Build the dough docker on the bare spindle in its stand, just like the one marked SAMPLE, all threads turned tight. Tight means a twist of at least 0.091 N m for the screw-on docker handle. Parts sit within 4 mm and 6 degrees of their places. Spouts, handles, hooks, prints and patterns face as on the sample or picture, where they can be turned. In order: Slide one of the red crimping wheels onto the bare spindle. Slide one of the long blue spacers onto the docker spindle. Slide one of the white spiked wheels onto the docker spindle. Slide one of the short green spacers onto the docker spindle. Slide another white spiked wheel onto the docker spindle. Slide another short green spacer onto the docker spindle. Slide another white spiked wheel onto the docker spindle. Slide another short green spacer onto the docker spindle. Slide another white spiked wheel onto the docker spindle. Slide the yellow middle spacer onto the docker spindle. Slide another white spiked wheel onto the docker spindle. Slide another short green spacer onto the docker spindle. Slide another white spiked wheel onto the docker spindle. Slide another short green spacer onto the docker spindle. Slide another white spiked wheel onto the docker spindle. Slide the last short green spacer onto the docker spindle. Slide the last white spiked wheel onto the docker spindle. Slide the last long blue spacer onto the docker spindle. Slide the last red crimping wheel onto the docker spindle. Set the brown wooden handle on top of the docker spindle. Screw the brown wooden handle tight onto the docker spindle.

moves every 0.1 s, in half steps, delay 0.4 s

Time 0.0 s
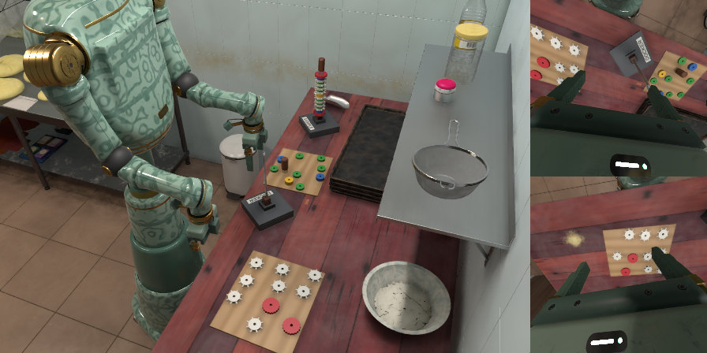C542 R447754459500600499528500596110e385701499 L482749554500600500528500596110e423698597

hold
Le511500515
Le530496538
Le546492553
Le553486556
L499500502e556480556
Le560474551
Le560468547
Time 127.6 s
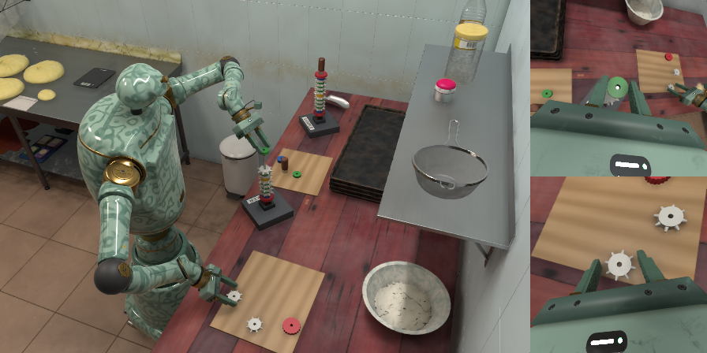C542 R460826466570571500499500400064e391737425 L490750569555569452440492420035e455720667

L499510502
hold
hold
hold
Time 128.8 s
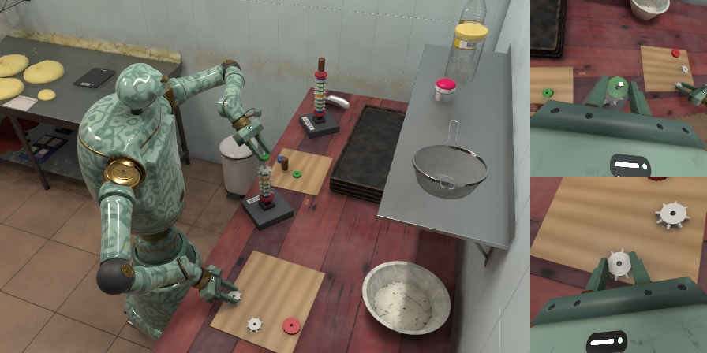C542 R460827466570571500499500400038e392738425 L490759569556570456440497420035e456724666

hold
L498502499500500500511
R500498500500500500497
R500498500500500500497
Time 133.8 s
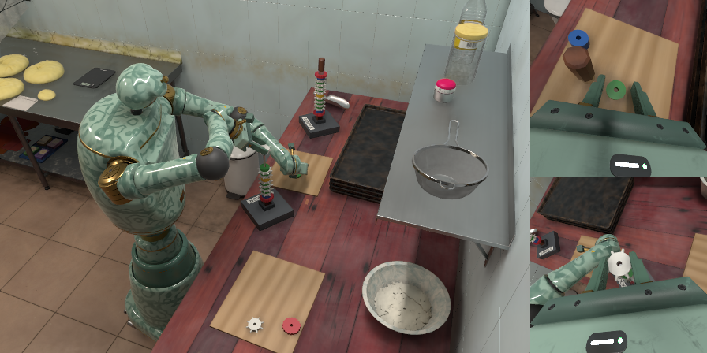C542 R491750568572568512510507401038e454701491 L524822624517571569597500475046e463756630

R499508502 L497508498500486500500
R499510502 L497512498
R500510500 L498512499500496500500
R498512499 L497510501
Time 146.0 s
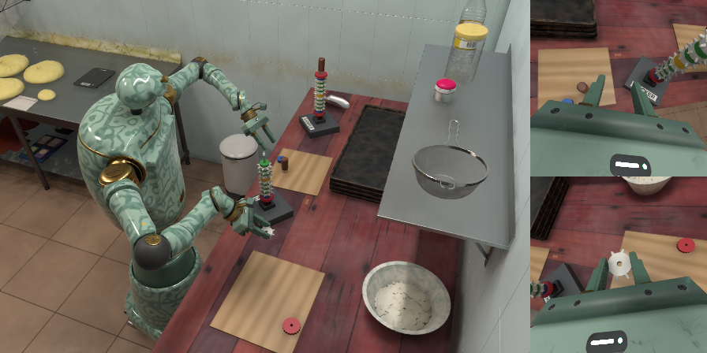C542 R490777497572570501498503400038e417724433 L495780615555570455437500422046e421733694

R492446599 L522556564501478498500
R488446601503496499500 L524560560500478500500
R486448602503494499500 L524564553500480500500
R484452603503492499500 L523566548500480500500
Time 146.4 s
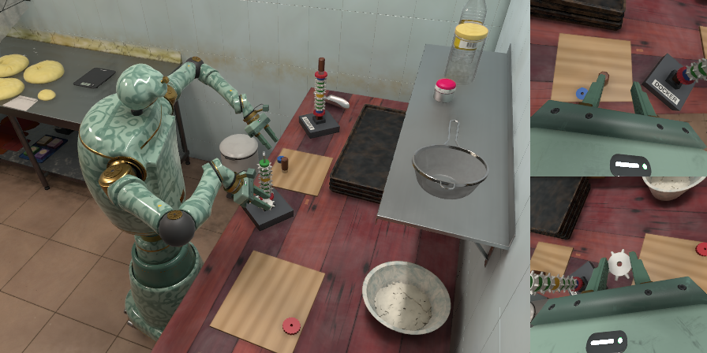C542 R491763520572569505503505400038e436713448 L500792631562571465450500413046e414733697

R486458605503494499500 L522568539500482500500
R490464605501494498500 L519568532502486501500
R497476600501494498500 L511560522502490501500
R505486588503496499500 L506550512500494500500
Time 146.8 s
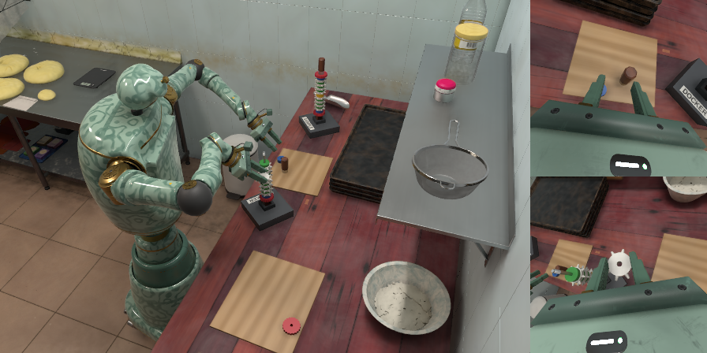C542 R489754538572569508506506400038e444705461 L504803641566571473462500407046e415736696

R511496568 L501534506
R515504549 L500522500e509506494
R512512525501498498500 L500510500
R504514508
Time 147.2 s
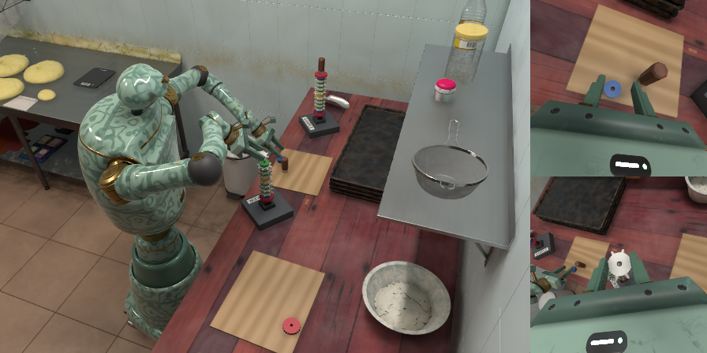C542 R489747562572568512510507401038e451697485 L508818648567571480471500404046e419743694

hold
hold
R498500499
hold
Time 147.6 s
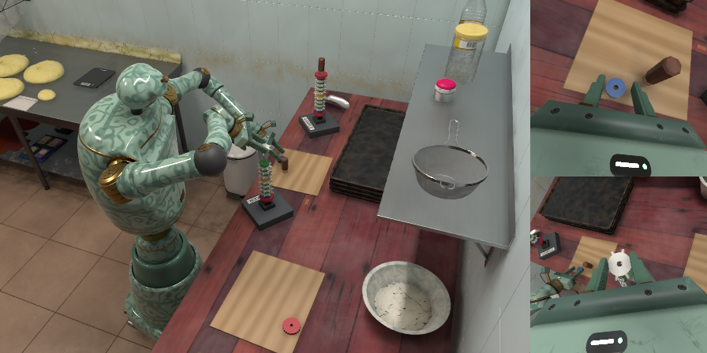C542 R491749569572568512510507401038e453698491 L508821648568571480471500404046e420744693

hold
R500502500 L501500503
R500508500 L502502504
R500510500 L502506504
R498508499 L500508500
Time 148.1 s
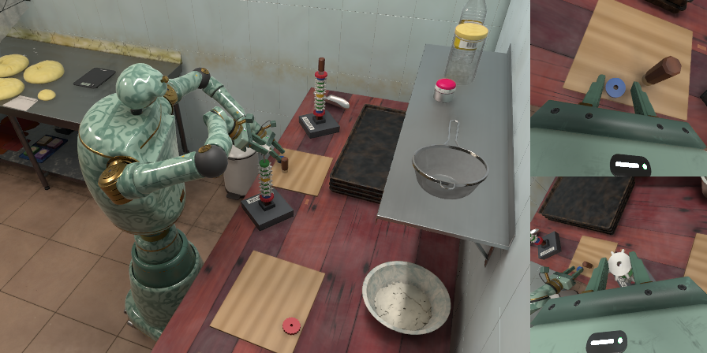C542 R491750569572568513510507401038e453699491 L508821648568571480471500404046e420744693

R498506499 L498510499
R499506497 L498512499
R499506497 L499512502
R498506496 L499510502
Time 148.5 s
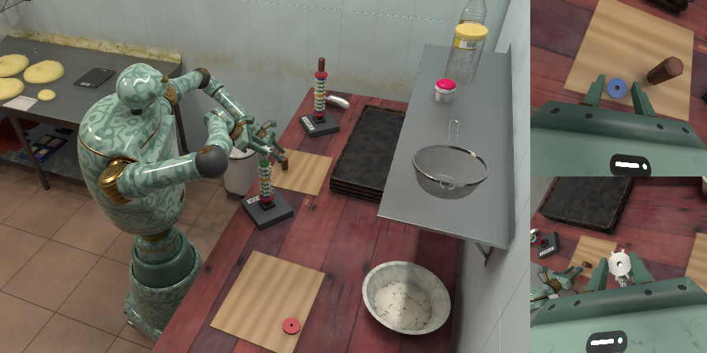C542 R491751569572568513510507401038e454700491 L509822648568571480471500404046e420744693

R497508498 L498508499
R497510498
R498512499
R498512499 L500498500
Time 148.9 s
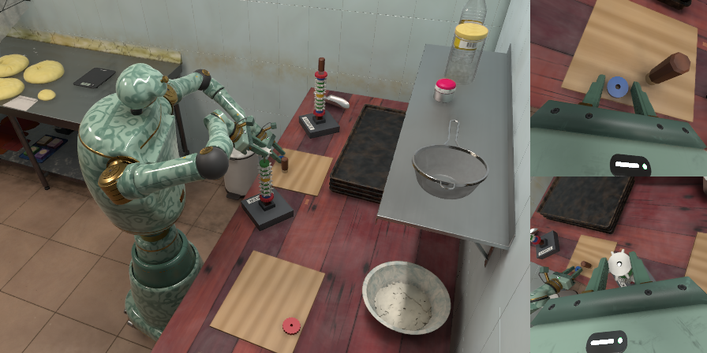C542 R491753568572568513510507401038e454701491 L509825648568571480471500404046e421746692

R498510499
hold
hold
R500500500 L500500500500498500484
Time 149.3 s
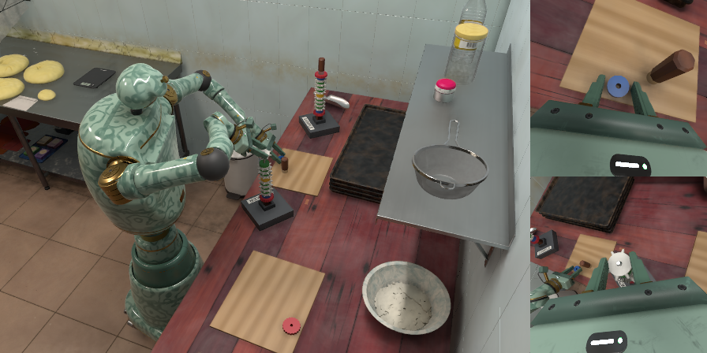C542 R491755568572568513510507401038e454702491 L509825648568571480471500404046e421746692

R500508500496500502500
R501520503491500503500 L498498499500500500500
R499528504489500502500
R499532504491500503500
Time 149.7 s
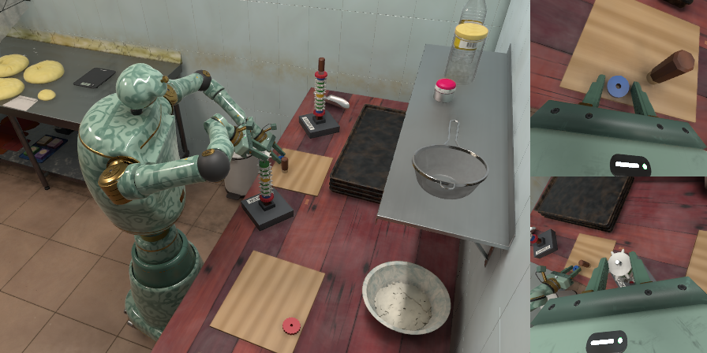C542 R491756568572568513510507401038e455703491 L509825648568571480471500404046e421746692

R499524502
R498514499497500501500
R498506499
R500502500500500500526
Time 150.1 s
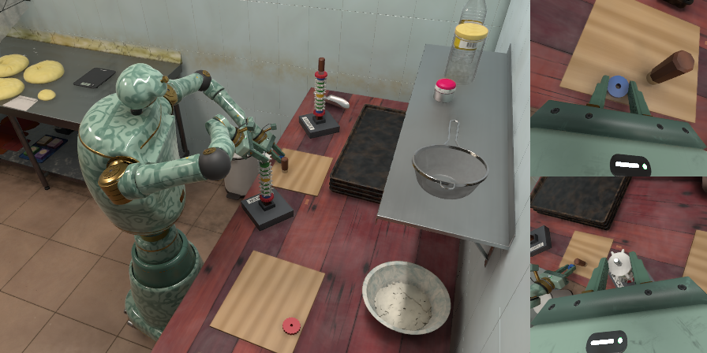C542 R491761568571570508510502401038e455704495 L509825648568571480472500404034e421746692

R500502500 L500500500
hold
hold
hold
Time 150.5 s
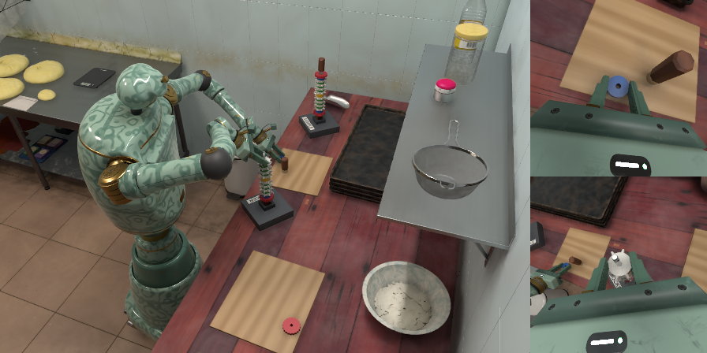C542 R491763569571570507510500401038e456705496 L509825648568571480472500404034e421746692

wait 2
R487488494500500500503 L498484499
R471476485 L498466499
R460474460500496500500 L497444493
R457484432500494500500 L495430487500502500500
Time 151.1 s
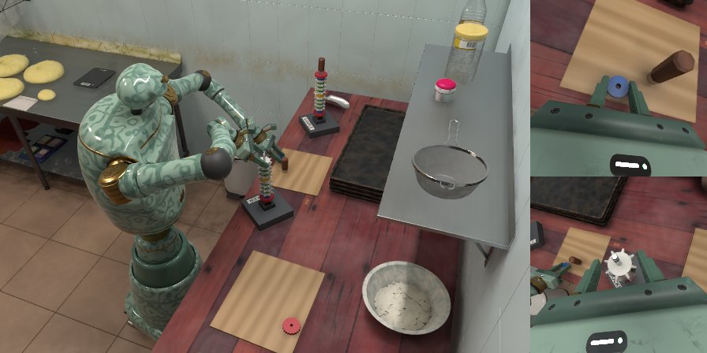C542 R491764569570571507510500401064e456705496 L509825648568571480472500404034e421746692

R472506407 L494420474500506500500
R490524396500498500500 L491418464500506500500
R507538391 L489420456498508499500
R519542392499502502500 L486424447498508499500
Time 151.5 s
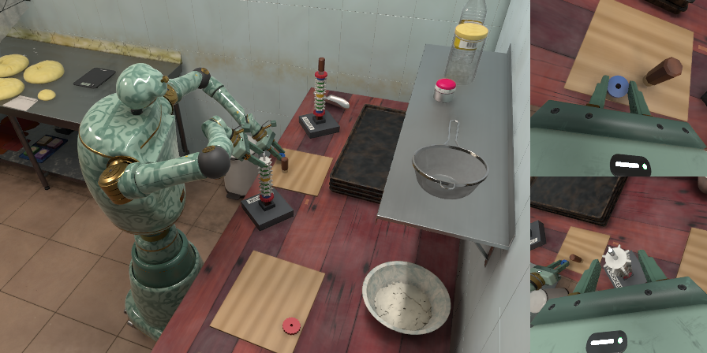C542 R486760565570571508511500401067e454701492 L508819648568571480472500404034e420743693

R527546394499504502500 L484428443497510501500
R530546397498506499500 L483430440497510501500
R533548396498506499500 L484430438497510501500
R533546396500506500500 L486432437498510499500
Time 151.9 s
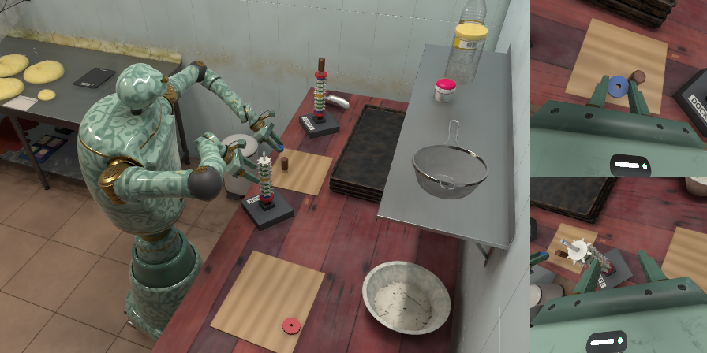C542 R483765542570571510514501401067e447708465 L506801640567570476467499406034e417736695

R530548397500506500500 L486434437498510499500
R528546396498506499500 L484434435497510501500
R526546396498508499500 L485434434499510502500
R524546395500508500500 L485434434499510502500
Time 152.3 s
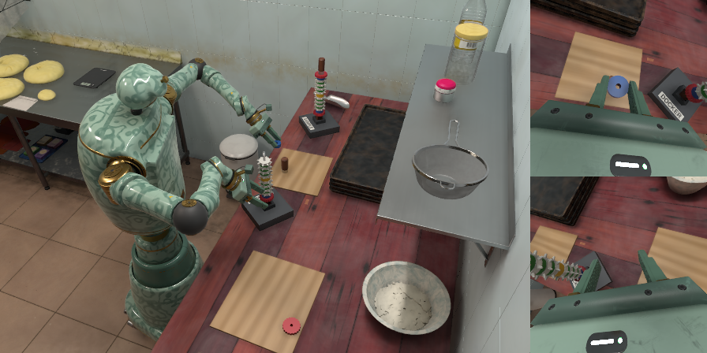C542 R490775520570571507510500401067e436718447 L502786627565570471461498408034e419734695

R524548395500506500500 L485434434497510501500
R522546394500506500500 L485436434497510501500
R520544394500506500500 L483438433498510499500
R520544394500506500500 L482438431498510499500e552478468
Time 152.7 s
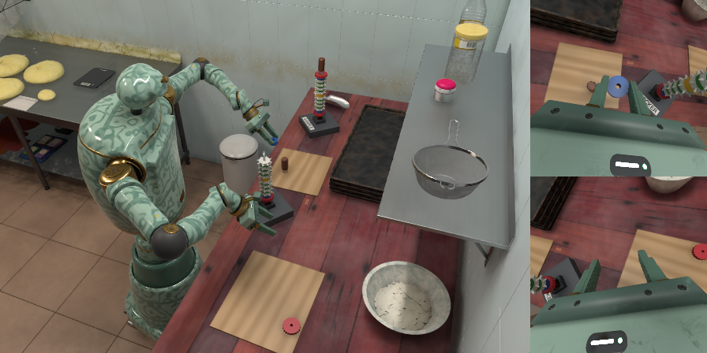C542 R495784502571571504506500400067e426723438 L500774615563570466455497411034e424733693

R521546396500506500500 L483440430497510501500e553474466
R520546397500506500500 L481442429499510502500
R518552396500506500500 L482450424499508502500
R519552399498506499500 L484456421497508501500
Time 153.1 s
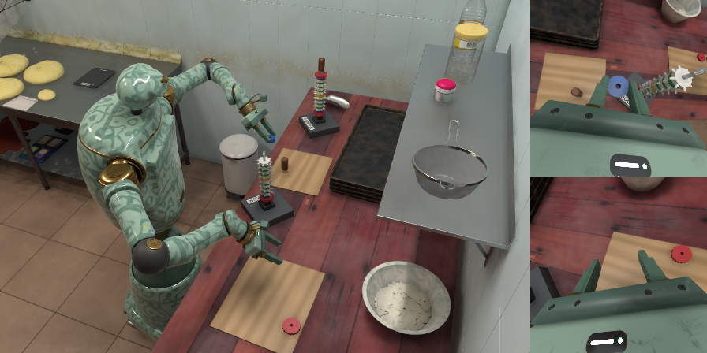C542 R500795477570571501501500400067e412728430 L496760600560570460448496415034e436730687

R517560405498506499500 L487472423497506501500
R515562418500506500500 L490484430498506499500
R512562438 L494496442
R507556459 L498504457
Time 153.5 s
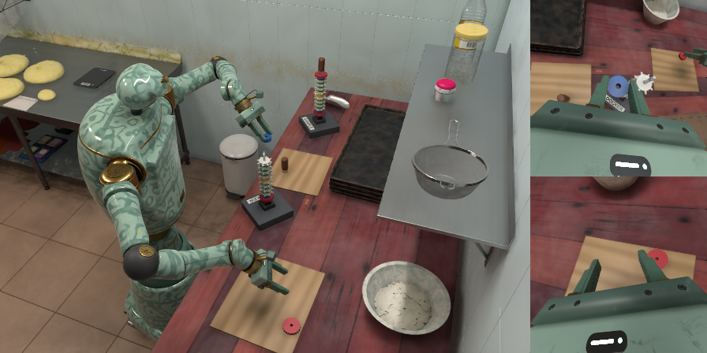C542 R503804458570571499498500400067e409730429 L492750587557570457443495418034e445725680

R502544480500502500500 L499510477
R500530493 L497512493
R500514500 L499508502
hold
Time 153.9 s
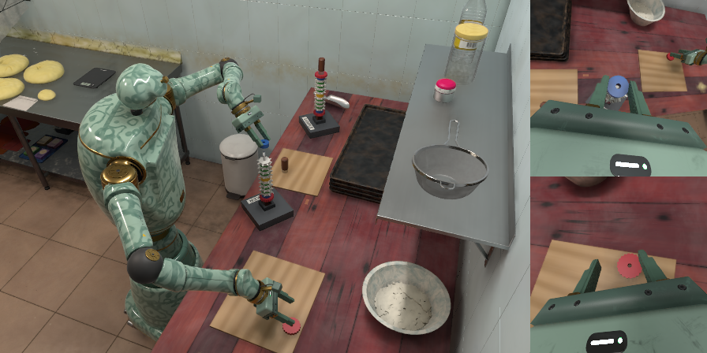C542 R507817440570571496494500400067e412734431 L490746572555569454440494420034e455722668

R500498500 L499500502
hold
hold
R498502499 L498504499
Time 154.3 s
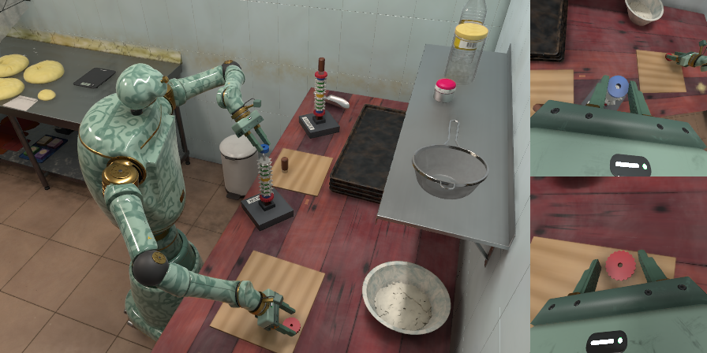C542 R507824437570571495493500400067e413739432 L490748569555569453440494420034e457724665

R498504499 L498508499
R497508501 L497512501
R499510502 L499512502
R499512502 L499512504
R500510500 L501510503
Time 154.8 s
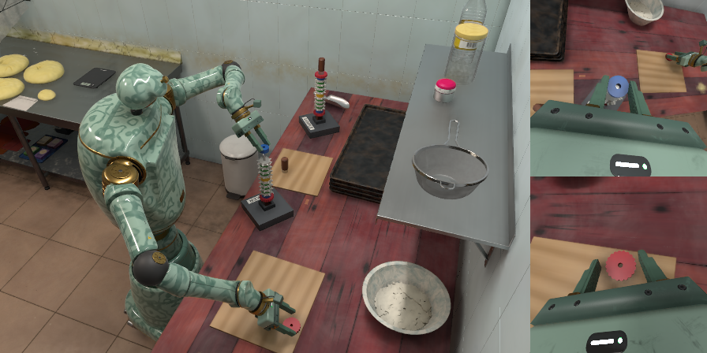C542 R507824437570571495493500400067e413739432 L490749569555569454440494420034e457724665

L501510503
L499510502
L498510503
L499508502
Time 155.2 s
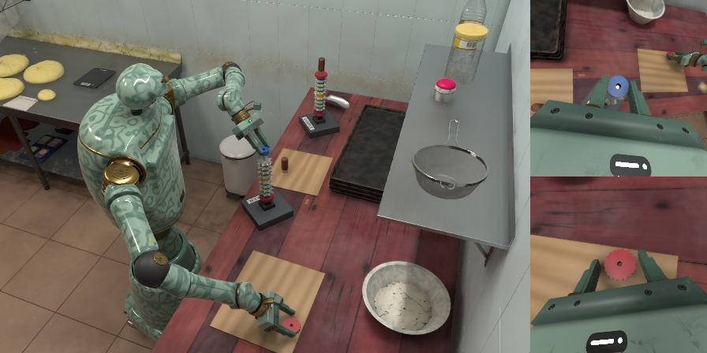C542 R507826437570571495493500400067e414741433 L490751569555569454440494420034e456726666

L498508499506500499500
L498508496508500498500
R500500500 L498508496507500497500
L498510499
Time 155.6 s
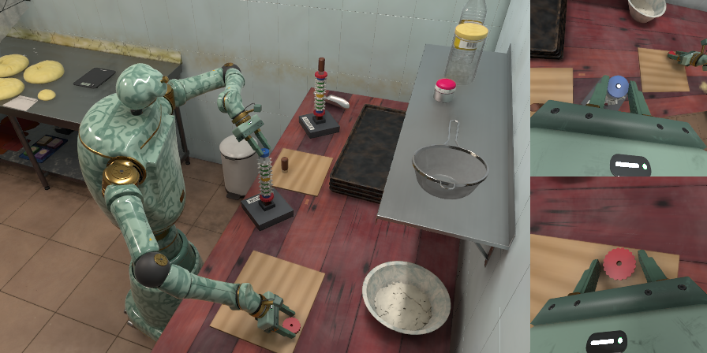C542 R507827437570571495493500400067e414741433 L490754570555569453440494420034e456727667

L497512501
L498512499502500501500
L500512500503500499500
L498510499
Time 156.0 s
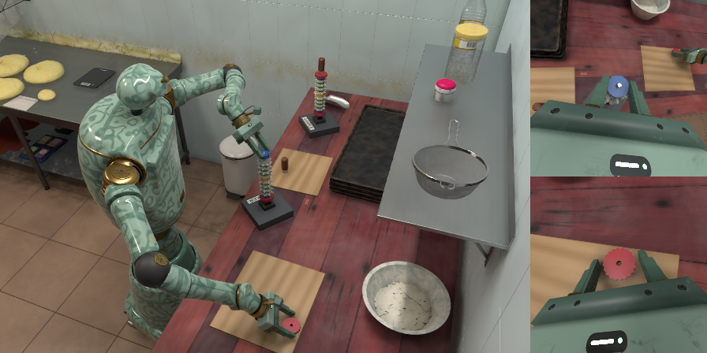C542 R507827437570571495493500400067e414741433 L490755569556570456440498420034e457727665

L497510501
L497512501
L500512500
L500500500
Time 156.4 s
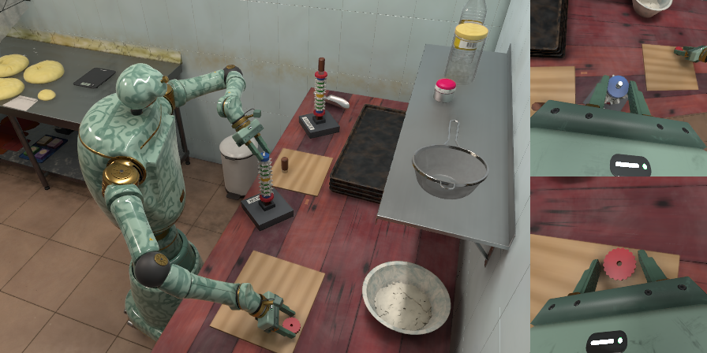C542 R507827437570571495493500400067e414741433 L490758569556571457440499420034e458728664

hold
hold
hold
hold
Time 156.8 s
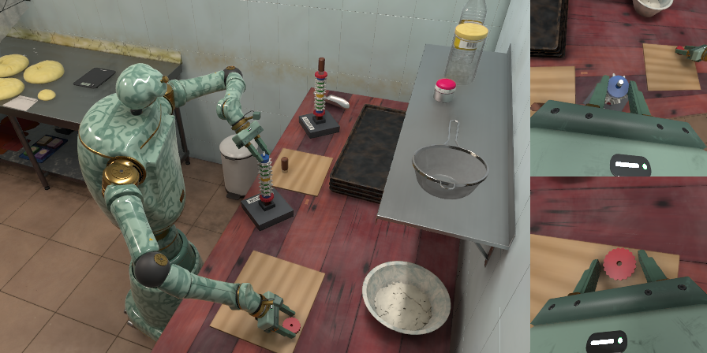C542 R507827437570571495493500400067e414741433 L490759569557570457440500420034e457729664

hold
R500500500500500500485 L500500500500500500513
hold
hold
hold
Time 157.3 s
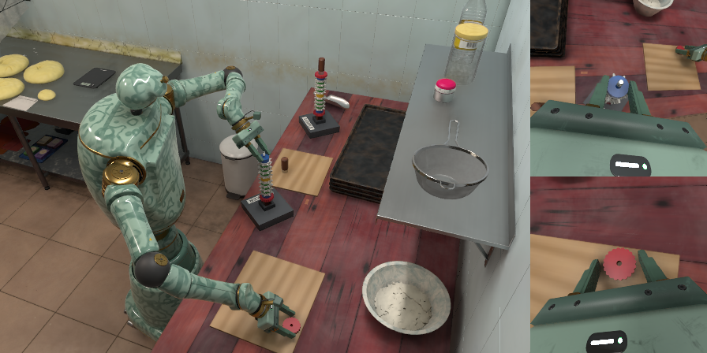C542 R507827437570571495493500400067e414741433 L490759569556571457440499420034e457729664

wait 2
R498480503 L491488506500500500504
R498460506 L485478514500502500500
R496434519 L481470528500510500500
R492420536501498498500 L482470541500516500500
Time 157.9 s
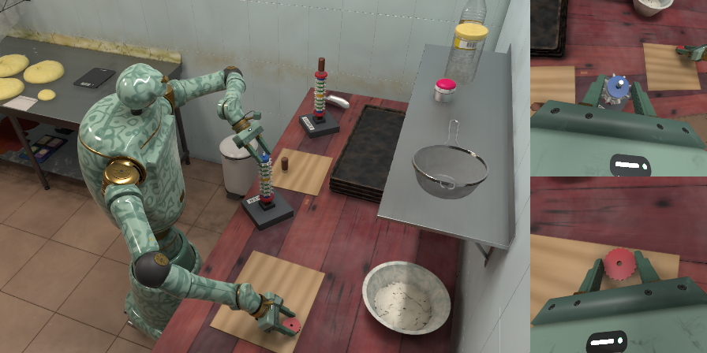C542 R507827437570571495493500400055e414741433 L490759569556571457440499420047e458729664

R490412556 L494486554500520500500
R486416573501496498500 L508506562500520500500
R484424586 L522524564
R482432592503496499500 L528534565
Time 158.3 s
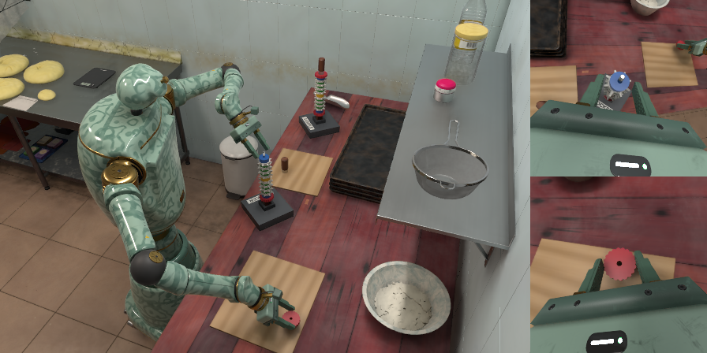C542 R506815441571571496494500400055e411734430 L487754574554571454435499424051e453727671

R483436595503496499500 L532542563500496500500
R483438598 L532544563500492500500
R482440600501496498500 L531546560501490498500
R482440600501494498500 L530548559500490500500
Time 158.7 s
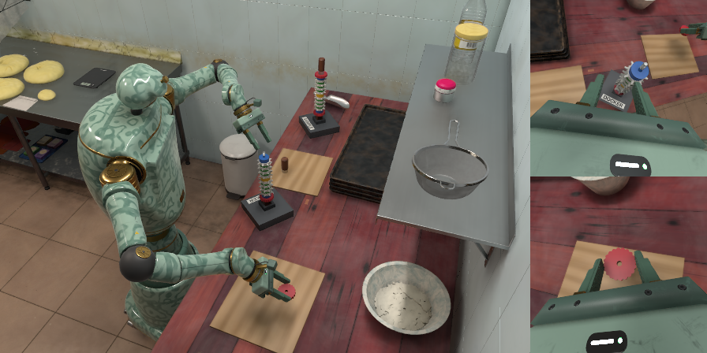C542 R503801455571570498496501400055e408729428 L490757585549571449429499430051e444729680

R482440597503494499500 L530548559500488500500
R482440600e547472523 L530548559500486500500
R482442600503496499500e553468529 L531550558501486498500
R481442598e559466538 L531552558501486498500
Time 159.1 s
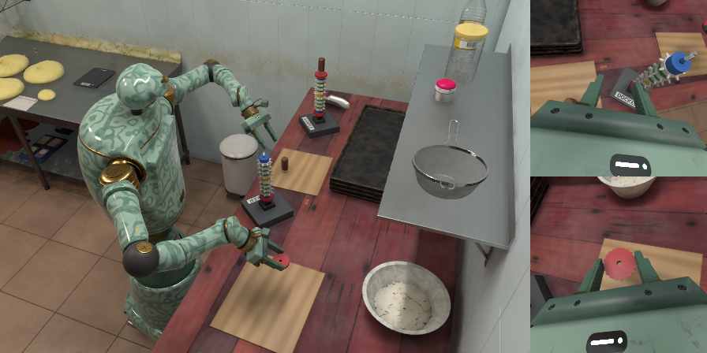C542 R500789476572570500498502400055e410726429 L497766598552571452433500426051e435733687

R481442598503496499500e560466544 L529552557500486500500
R481442598503496499500e561456552 L527552555500486500500
R482444600503496499500e561452559 L527554553500488500500
R481444601503496499500e559452565 L526556550501488498500
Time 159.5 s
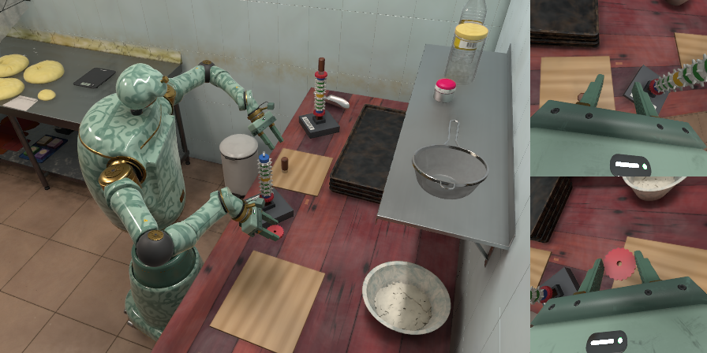C542 R496775498572569504502504400055e422720436 L504778612557571458441500420051e428735691

R480446603502494501500 L522562542500490500500
R478448602 L518564534500492500500
R480452603501496498500 L510556524500494500500
R480454606503496499500 L505546513
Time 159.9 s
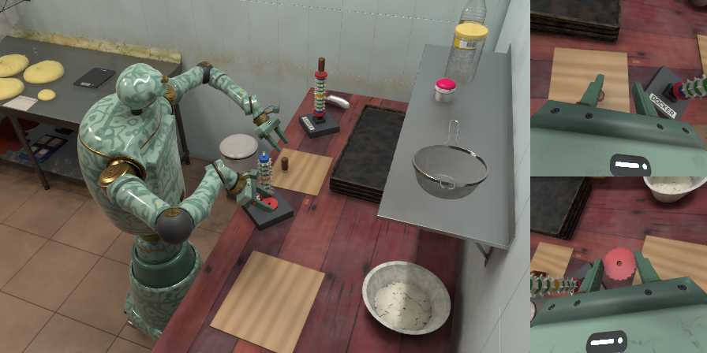C542 R492763519572569507504505400055e435710448 L510790623561571463448500414051e425738692

R483458605503494499500 L501532506
R488464606 L501522503501498498500
R496476601503496499500
R504486593
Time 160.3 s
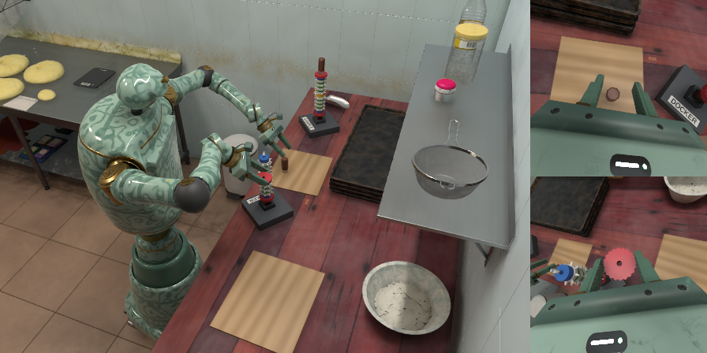C542 R489753541572569509507506400055e445699466 L513802628562571466452499412051e426742691

R513496570 L499498497
R515504549501498498500
R510512524
R503514507
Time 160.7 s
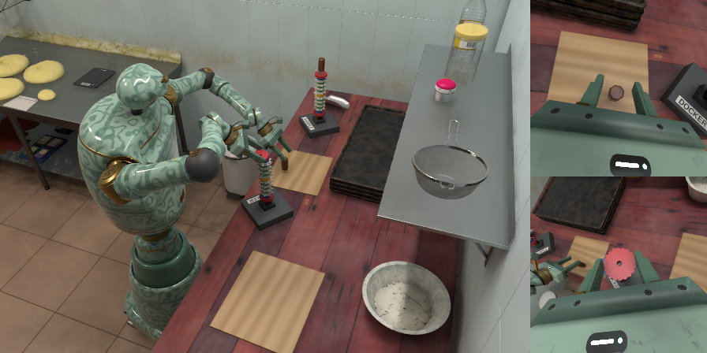C542 R488748560572569512509507401055e449694481 L513805629563570467453500412051e426743690

hold
hold
hold
R500500500
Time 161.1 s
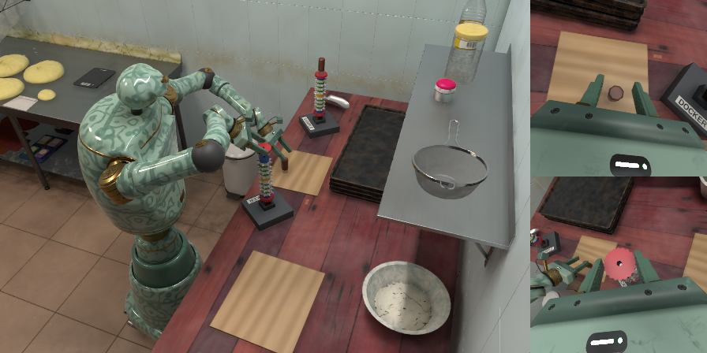C542 R491749568572568512510507401055e452695492 L514805628563570467453500412051e426743690

hold
R502496501
R502492501
R502492501
hold
R498502499
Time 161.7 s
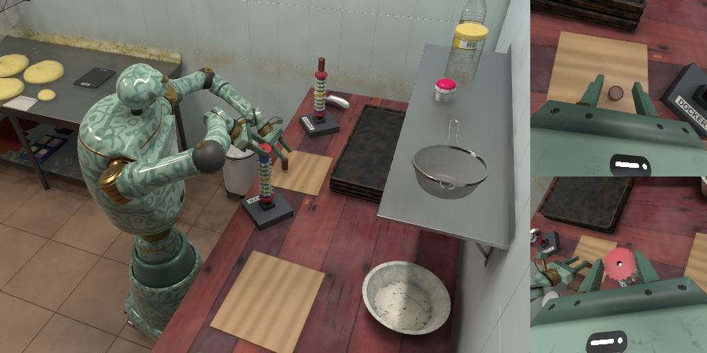C542 R491750568572568513510507401055e452696492 L513805628563570467453500412051e426743690

R498506499
hold
hold
hold
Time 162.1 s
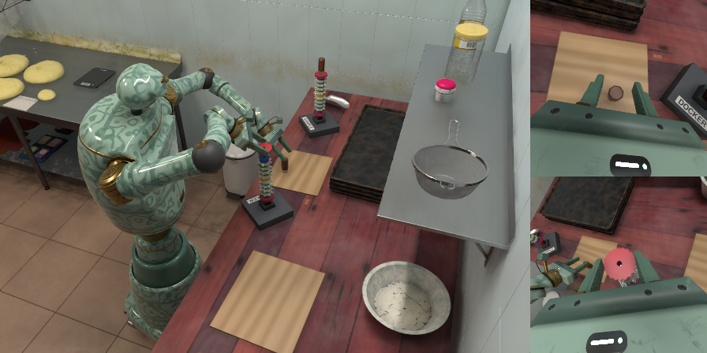C542 R491749569572568513510507401055e452695492 L513805628563570467453500412051e426743690

R497502501
R497506501
R497508501
R498510499
R498512499
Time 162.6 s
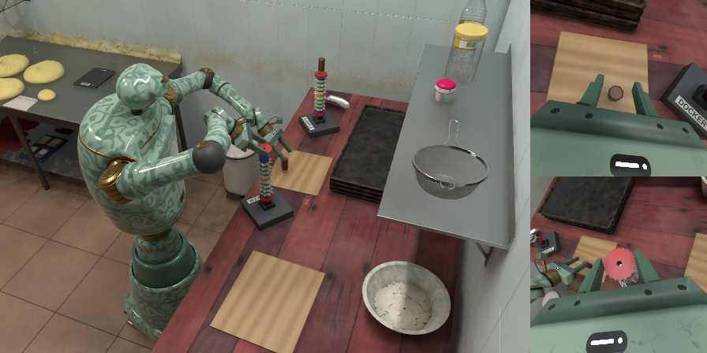C542 R491750569572568513510507401055e452696492 L513805628563570467453500412051e426743690

R498512496
R498510496
R498510496
R498510499
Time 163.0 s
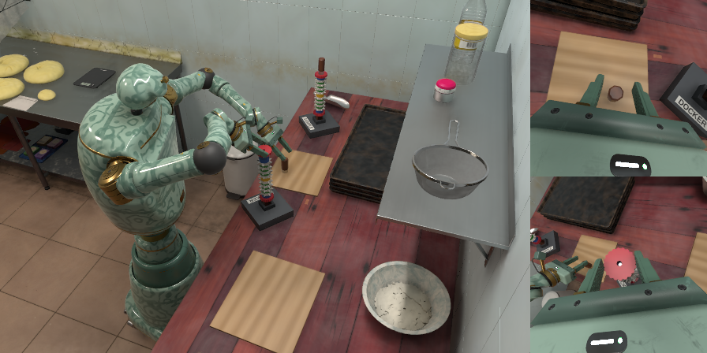C542 R491752569572568513510507401055e453697492 L513805628563570467453500412051e426743690

R498510499
R499508502497500501500
R499508502491500503500
R499508504488500504500
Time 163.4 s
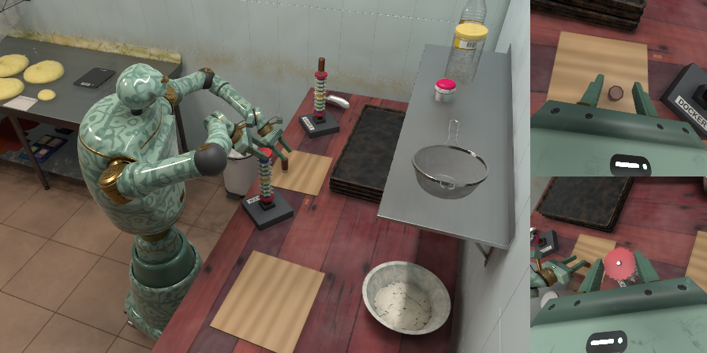C542 R491754568572568513510507401055e453698492 L513805628563570467453500412051e426743690

R499510504489500502500
R501510503494500501500
R498498499500500500500
R501498498502500501500
